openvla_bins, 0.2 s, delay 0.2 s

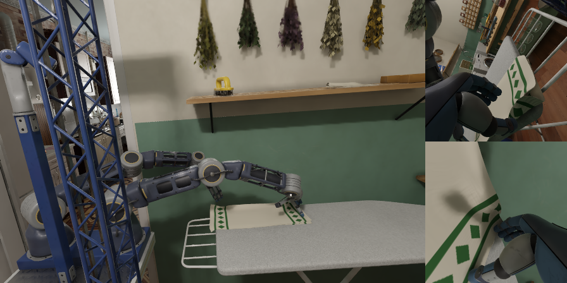R 393 308 1046, 48 85 22, 4 -27 96, 70, tips 13 -2 105, 18 80 105, 3 80 105, -10 81 102. L 15 271 1103, 42 90 9, -25 2 97, 43, tips 12 -12 104, 18 -67 105, 4 -67 105, -10 -67 102. Camera 1470, -7 -97 -24

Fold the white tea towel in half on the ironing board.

127 131 124 128 128 128 219 128 128 128 128 128 128 128 128 128 128 128 128 128 128 128 128 128 128 135 128 128 128 128 128 128 128 128 128 128 128 128
